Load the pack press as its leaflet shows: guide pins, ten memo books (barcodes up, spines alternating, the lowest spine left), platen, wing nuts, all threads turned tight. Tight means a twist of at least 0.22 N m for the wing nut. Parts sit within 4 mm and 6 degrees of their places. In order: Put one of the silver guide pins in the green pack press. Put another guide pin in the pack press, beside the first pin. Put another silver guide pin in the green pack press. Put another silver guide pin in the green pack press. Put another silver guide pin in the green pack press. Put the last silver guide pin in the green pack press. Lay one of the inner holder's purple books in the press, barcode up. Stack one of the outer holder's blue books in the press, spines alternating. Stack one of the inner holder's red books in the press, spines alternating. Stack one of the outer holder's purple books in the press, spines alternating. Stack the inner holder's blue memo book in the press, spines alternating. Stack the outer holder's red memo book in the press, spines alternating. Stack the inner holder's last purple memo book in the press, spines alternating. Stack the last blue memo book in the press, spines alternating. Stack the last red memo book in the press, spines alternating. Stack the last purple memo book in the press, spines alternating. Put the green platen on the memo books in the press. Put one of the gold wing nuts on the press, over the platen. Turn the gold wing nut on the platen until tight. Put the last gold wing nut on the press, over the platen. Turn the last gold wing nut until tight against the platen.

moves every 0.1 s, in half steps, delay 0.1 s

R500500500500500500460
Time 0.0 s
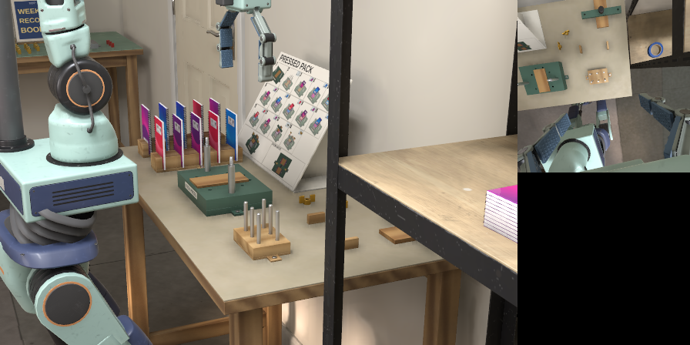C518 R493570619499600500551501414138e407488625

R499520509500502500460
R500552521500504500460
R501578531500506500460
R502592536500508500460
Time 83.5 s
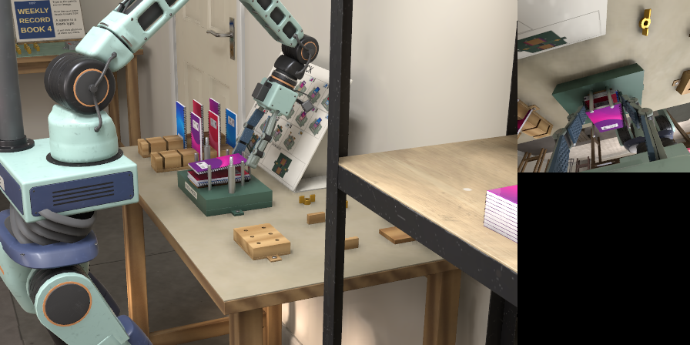C518 R492637708454587481540501408078e471523676

R500512500
hold
hold
hold
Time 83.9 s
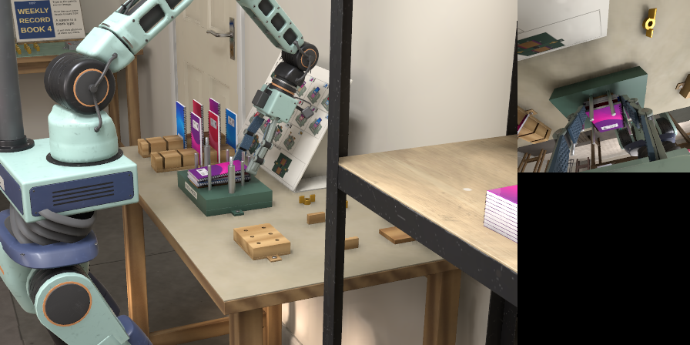C518 R492640708454587481540501408078e472524676

R500500500500500500517
hold
hold
hold
hold
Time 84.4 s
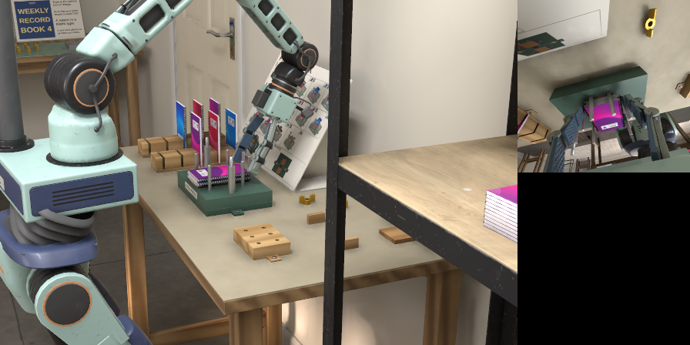C518 R492640708454587481540501408095e472524676

hold
R502480501
R508446502
R511418509501502498500
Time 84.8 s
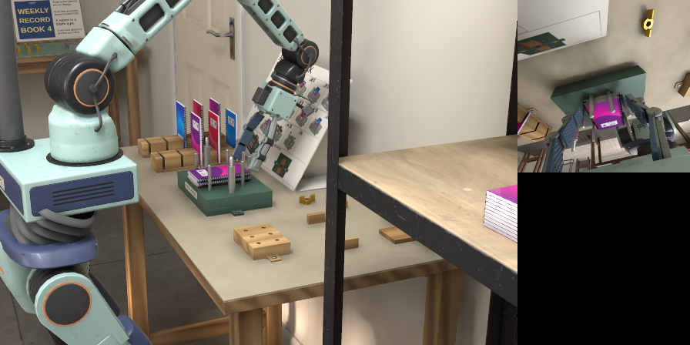C518 R492636708454587481540501408095e471524676

R510402515501502494500
R504400525505500487500
R496410539509498477500
R490426550512500472500
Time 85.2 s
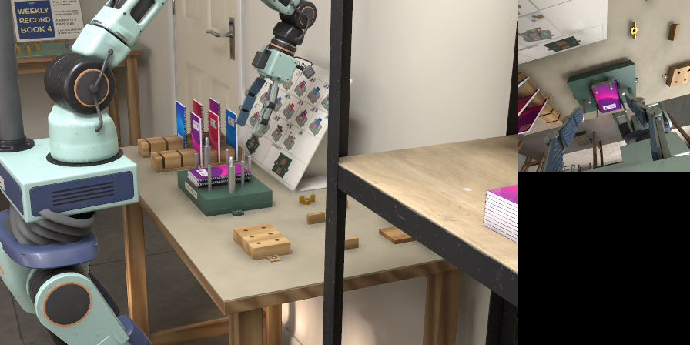C518 R494615712462591484539501408095e464514672

R486442556514500469500
R484454555516500465500
R482464554516500465500
R482472554515500467500
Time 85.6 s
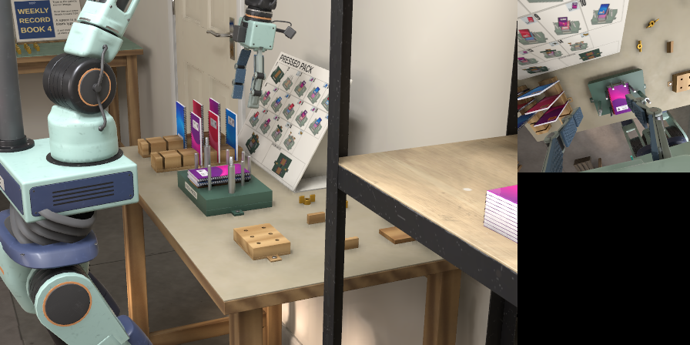C518 R490603724486599494539500408095e449502668

R481478556515500467500
R481482556515500467500
R481488553516500465500
R482496554516500465500
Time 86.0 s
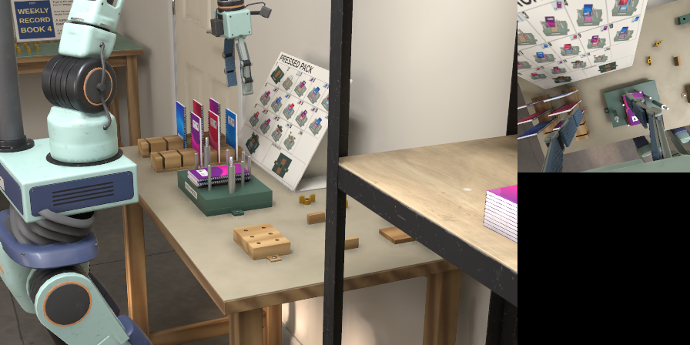C518 R486599736512599505539500408095e437496665

R480500555516500465500
R481506553515500467500
R480510555515500467500
R481516553513500466500
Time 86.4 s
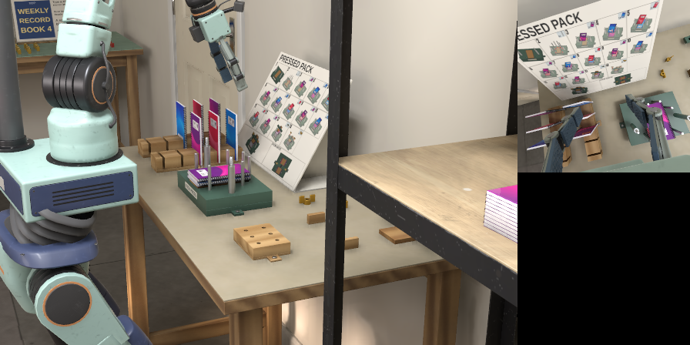C518 R482600750540590516538500408095e426495667

R480522555514500464500
R481528553516500465500
R482534552515500467500
R484536551513500466500
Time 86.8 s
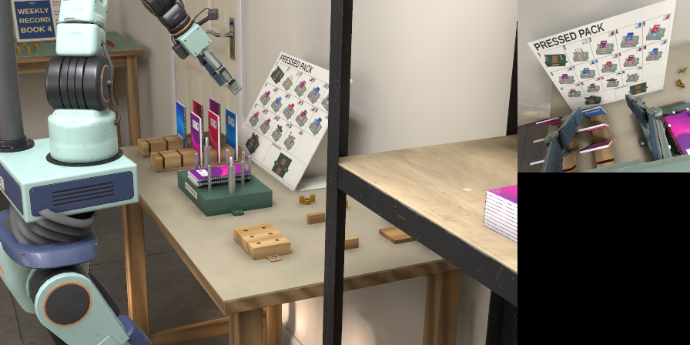C518 R479605760560576524538500407095e418498674

R484540551514500464500e436552574
R487544546514500469500
R494550534510500475500
R501540519505500487500
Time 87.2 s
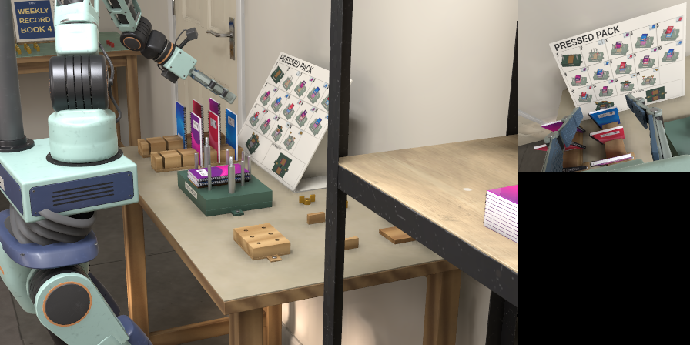C518 R475615772577556531538500407095e403512693

R502520508503500495500
hold
hold
R510520503
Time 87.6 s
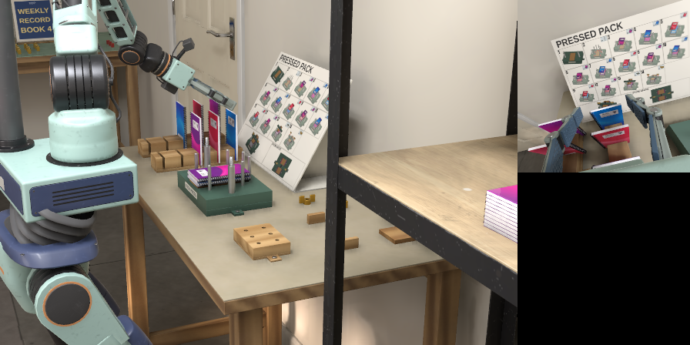C518 R475618773578554532538500407095e402514696

R518538508
R516536509
R510522506501500498500
R506510501
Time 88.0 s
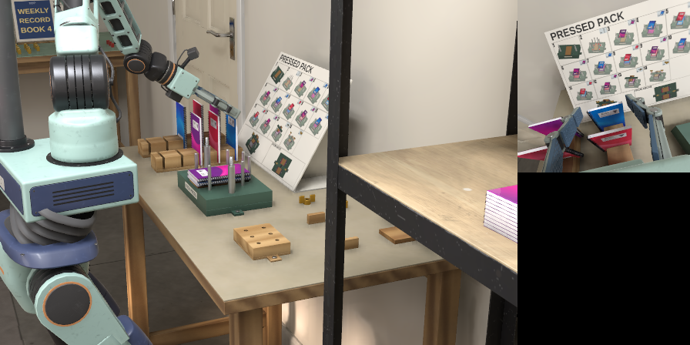C518 R478624775578554532538500407095e402519700

hold
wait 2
R498500499500500500477
hold
hold
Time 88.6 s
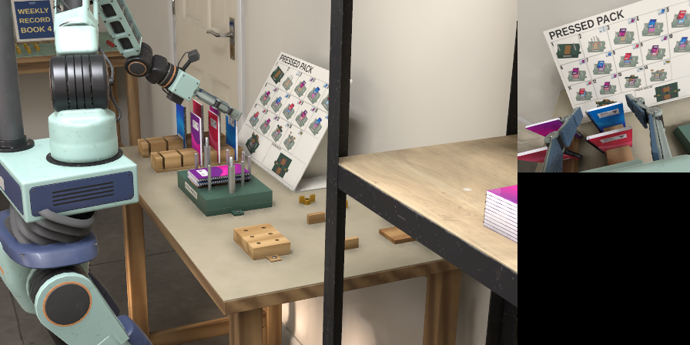C518 R479625775578553532538500407093e402520701

hold
hold
hold
R502494501
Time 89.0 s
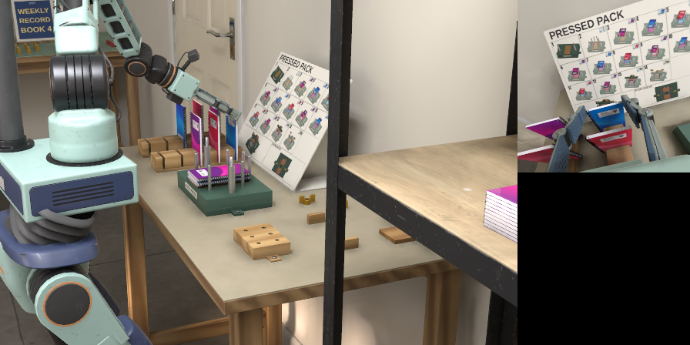C518 R479625775578553532538500407078e402520701

R502470501
R500442500
R500418500
R502408501500500500500
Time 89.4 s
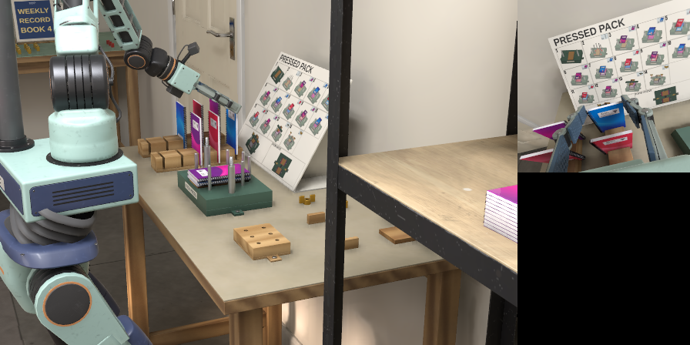C518 R479618775578553532538500408078e403516697

R502400501499500502500
R503402495497500505500
R510416478494500515500
R519442463490500525500
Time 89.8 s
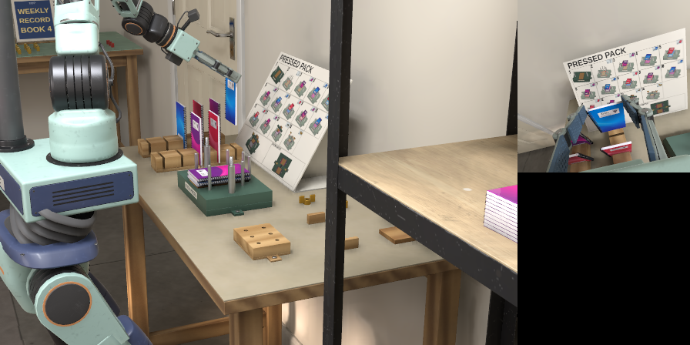C518 R479595773576557531538500408078e410502681

R523470456487500530500
R523492453486500531500
R523506453486500531500
R524510451485500533500
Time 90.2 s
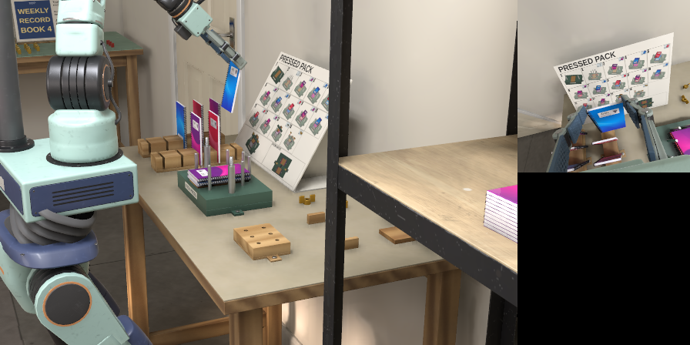C518 R483589764563573526538499408078e417497672

R524514451485500533500
R521518452487500534500
R517522450485500533500
R517524447485500533500
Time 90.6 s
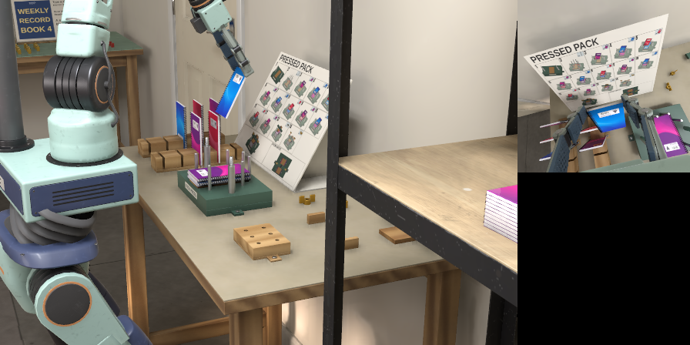C518 R488593752539591516539500408078e428496667

R516526449486500531500
R517528447485500533500
R512530447485500533500
R510532446485502533500
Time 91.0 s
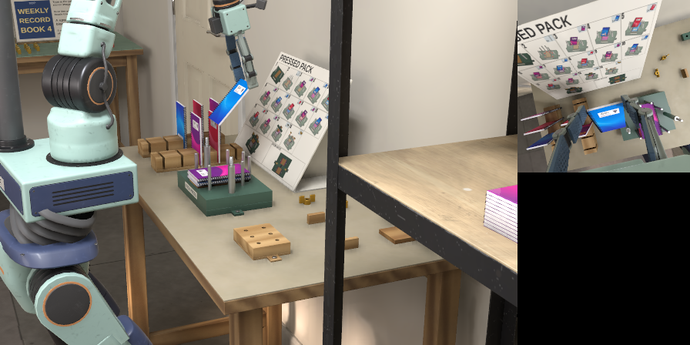C518 R491599741515599506539500408078e438498668

R507534444485502533500
R506536446485500533500
R504538442485500533500
R502540441485500533500
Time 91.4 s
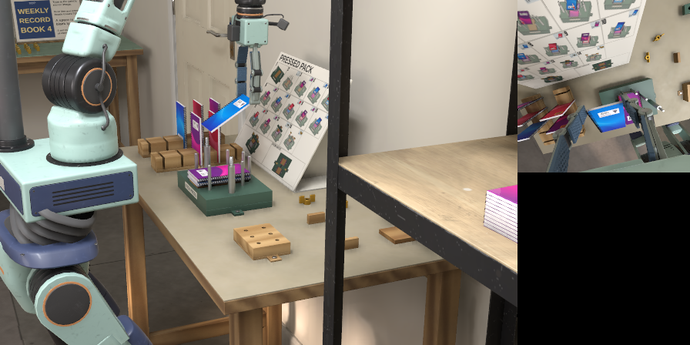C518 R492605730493600497539500408078e446502670

R498538443486500531500
R495542441485500533500
R493552440486500531500
R493562445487500530500
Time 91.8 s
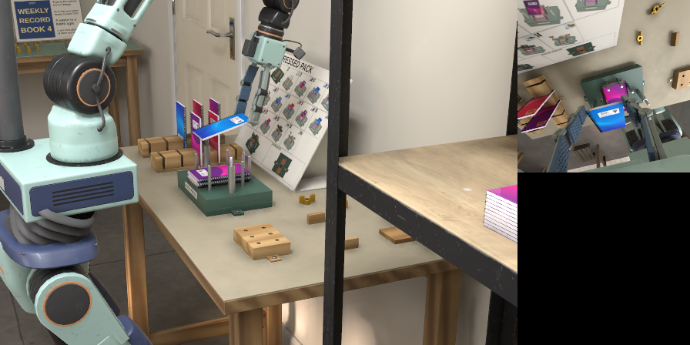C518 R492614717468594487539500408078e458510672

R494566462491500520500
R497560482495500509500
R498534496
R498510499
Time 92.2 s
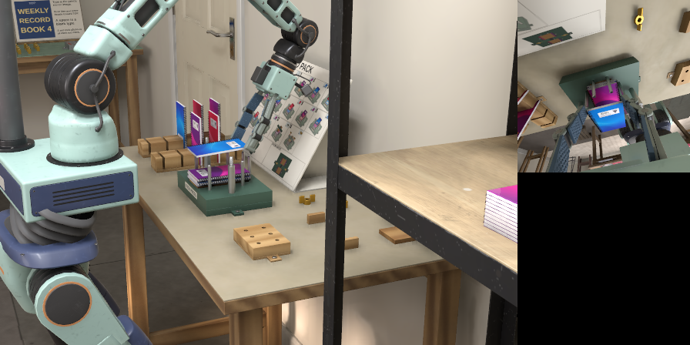C518 R491627709453586481539500408078e468519675

hold
hold
R502522501
R502544504501500498500
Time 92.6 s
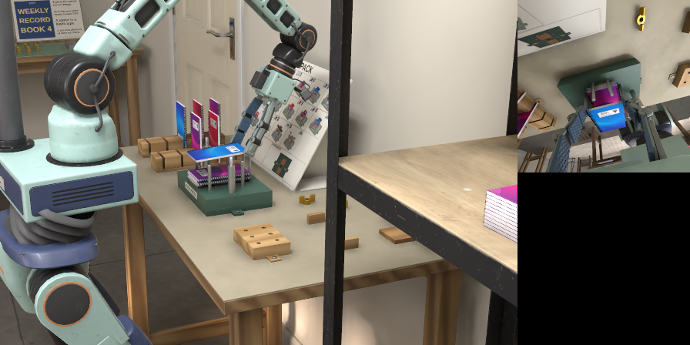C518 R491629709454587481539500408078e468520675

R502548504
R501536503
R499518502
R500506500
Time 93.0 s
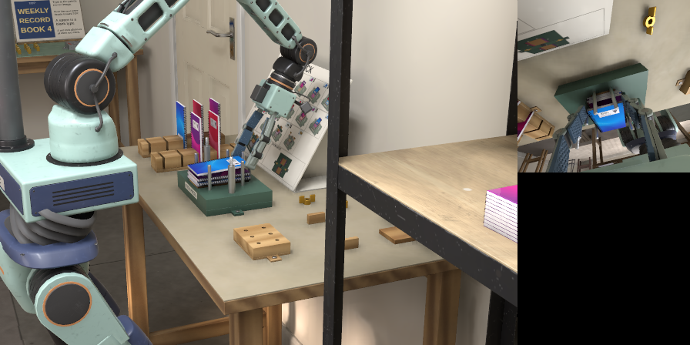C518 R491638710455587481539500408078e471524677

R500500500
hold
R500500500500500500517
hold
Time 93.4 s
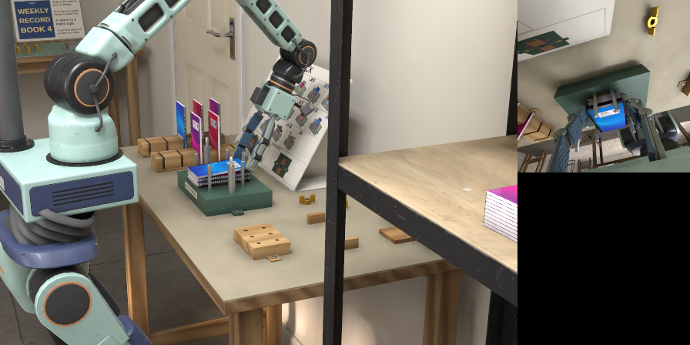C518 R491638710455587481539500408078e471524677

hold
hold
R500494500
R505466503
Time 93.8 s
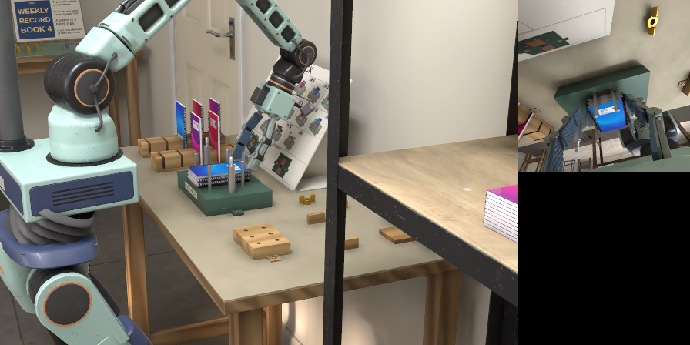C518 R491638710455587481539500408095e470524677

R509432508501500498500
R507410516503500495500
R500404528503500490500
R488416549507500481500
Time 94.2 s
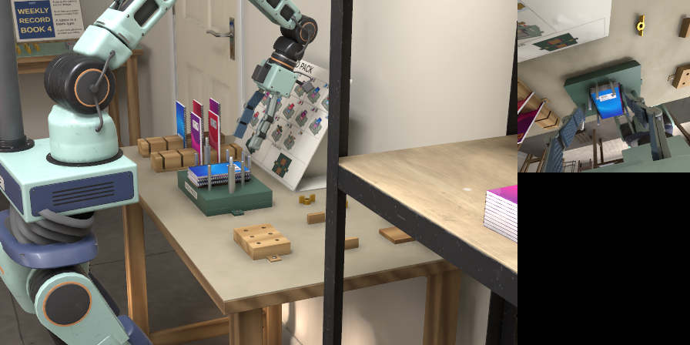C518 R492620713458589483539501408095e464515674

R475434567512498472500
R467456573514498469500
R465468577515500467500
R463478576515502467500
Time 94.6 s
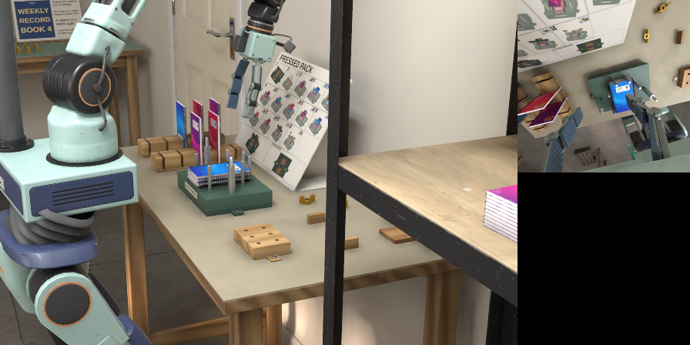C518 R487610727478597491539500408095e453507673

R464480574516500465500
R464484574516500465500
R461486575515500467500
R461492575515500467500
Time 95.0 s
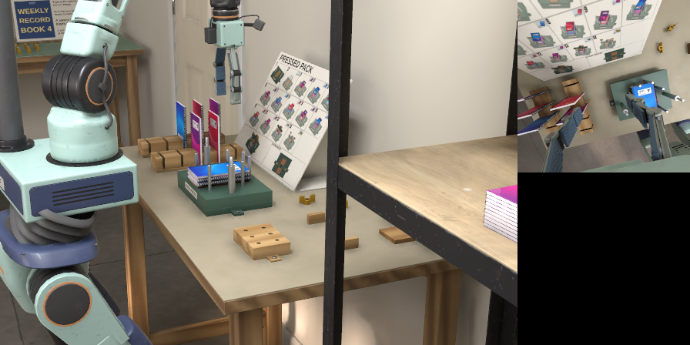C518 R478606745507600502539500408095e436500673

R463494576516500465500
R462498573515500467500
R461502575515498467500
R460506576516498465500
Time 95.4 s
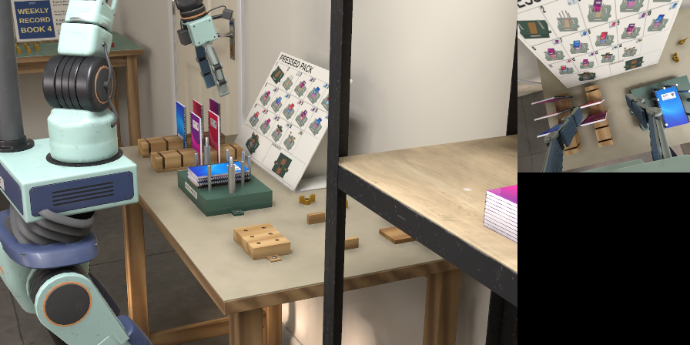C518 R470605759529595512538500408095e428500676

R460508576516500465500
R461512575516500465500
R462516573516500465500
R462520573514500464500
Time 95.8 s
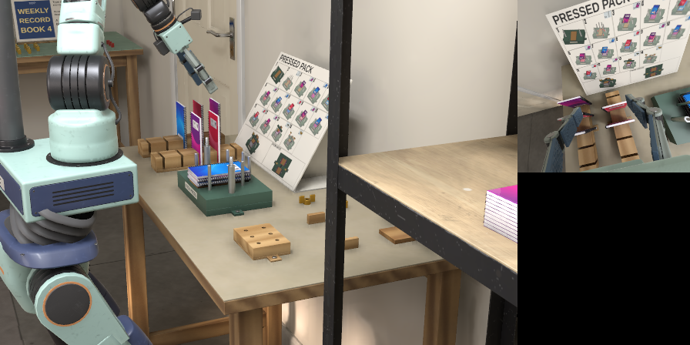C518 R461608778555580523538500408095e410507688

R464522574514500464500
R465522577514498464500
R468522572515498467500
R479534557513500473500
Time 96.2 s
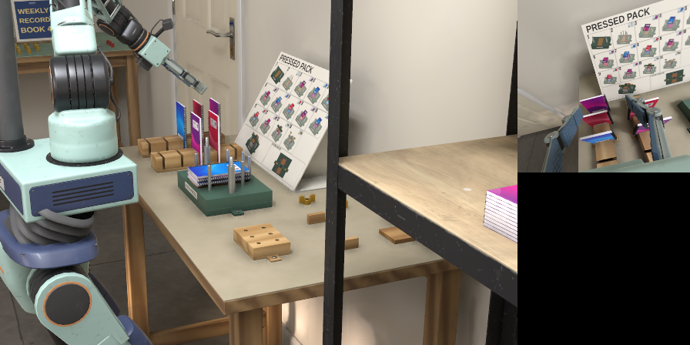C518 R454612793572563529538499408095e397518698

R491542536508500482500
R500530516503500490500
R502510504
hold
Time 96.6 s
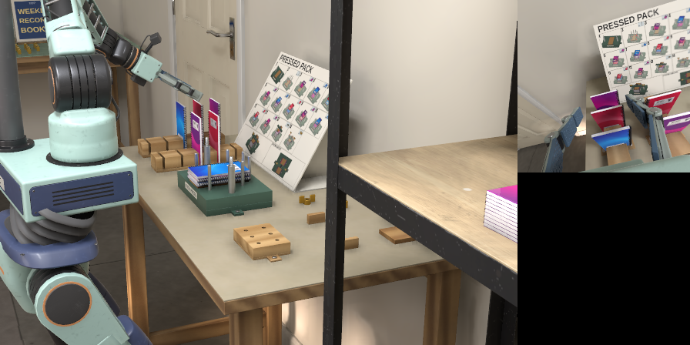C518 R451618800578553532538500407095e388531705

hold
hold
hold
R507518500
R513536498499500502500
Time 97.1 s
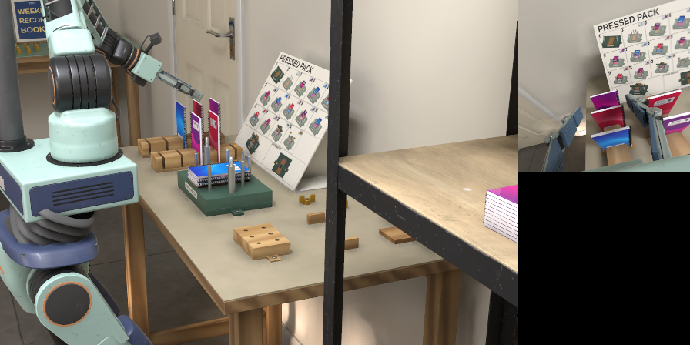C518 R452620800578553532538500408095e388532706

R513534501
R511522502
R505510503
R502504501
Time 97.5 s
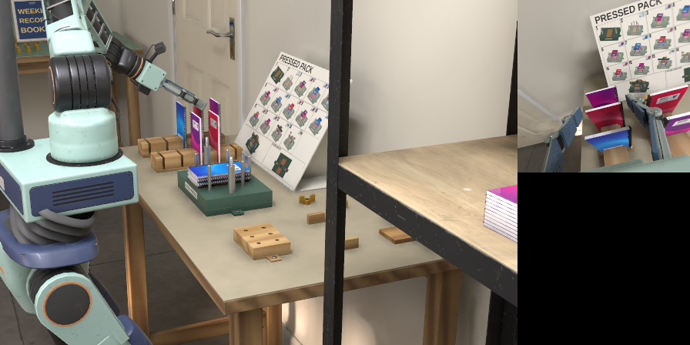C518 R454625800578554532538500407095e388535708

hold
hold
R500500500500500500477
hold
hold
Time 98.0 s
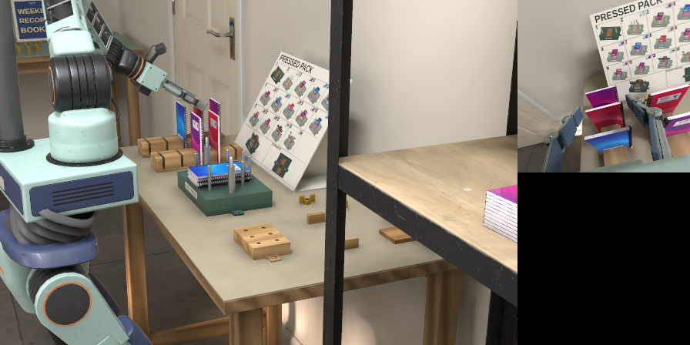C518 R454625800578554532538500408093e388535708

hold
hold
hold
R500484500
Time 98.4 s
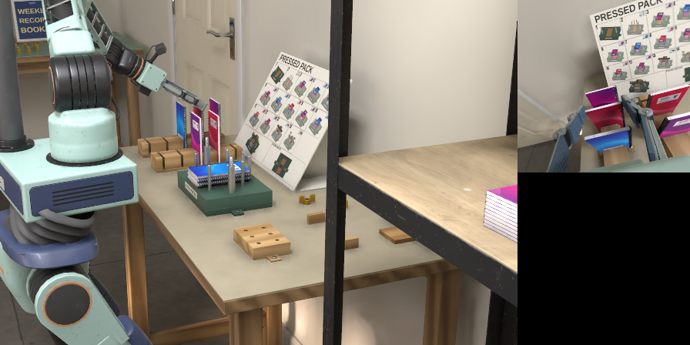C518 R454625800578554532538500407078e388535708

R500456500
R500428500
R500408500
R500402500
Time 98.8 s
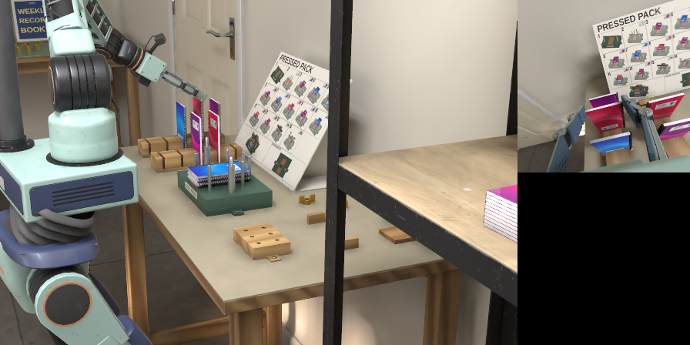C518 R454616800578554532538500408078e389530705

R501398498499500502500
R512408484496500507500
R527424458492502518500
R540452440488502528500
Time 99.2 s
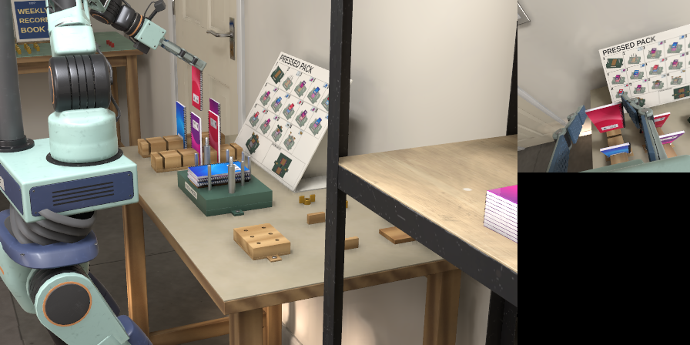C518 R455595798576557531538500408078e395518697

R545482431486500531500
R543504430485500533500
R541512429485502533500
R542514427486502536500
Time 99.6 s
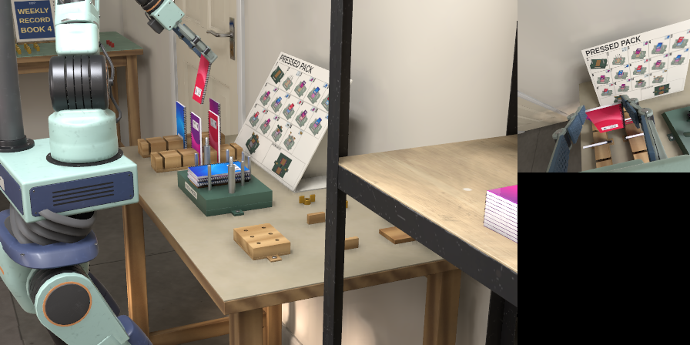C518 R464589784561575525539499408078e408505686

R542518427486502536500
R542518427485500533500
R540522426485500533500
R538524427485500533500
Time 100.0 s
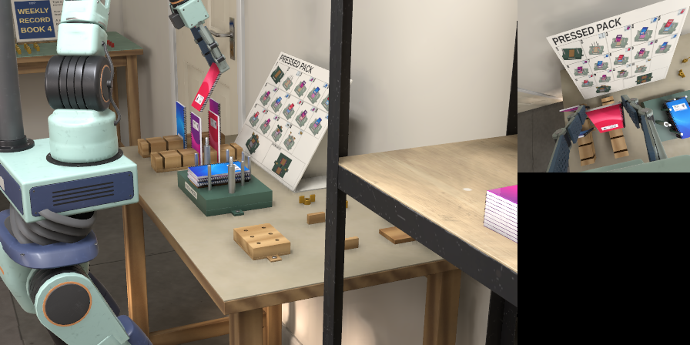C518 R473593768540590516538500408078e421500678

R537528424484500535500
R534530425484500535500
R532532424485502533500
R532534421485502533500
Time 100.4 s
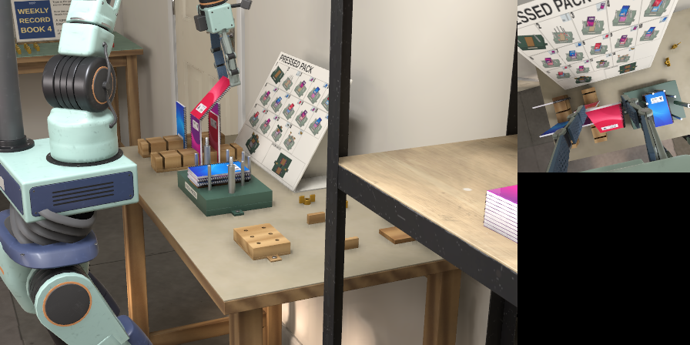C518 R481600749511599505539500408078e435500674

R527536421485500533500
R524538422485500533500
R523538421485500533500
R519538419485500533500
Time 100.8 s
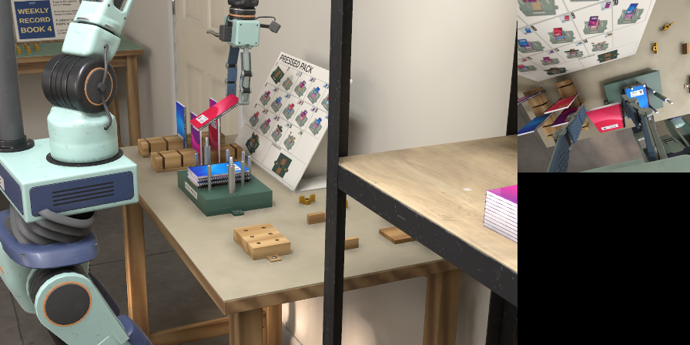C518 R486606734489599496539501408078e444503673

R518540418485500533500
R514546420484500532500
R511558421485498530500
R507562440489500524500
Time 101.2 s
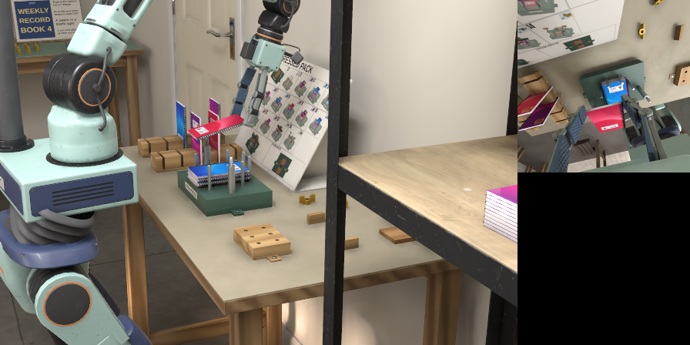C518 R490617714461591484539501408078e461513675

R503564467495500513500
R500550488
R499524497
R501504498498500499500
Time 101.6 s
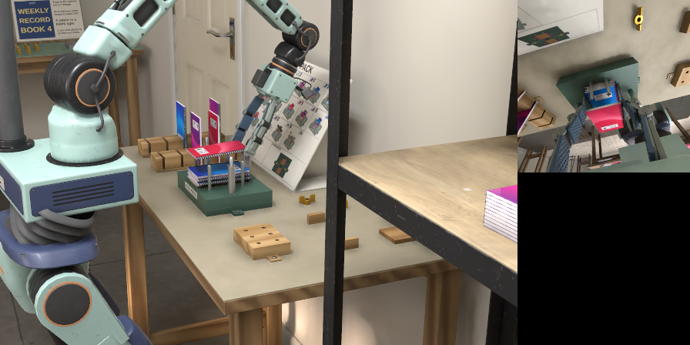C518 R491628708453586481539501408078e467519676

hold
hold
R502516501501500498500
R502534501503500495500
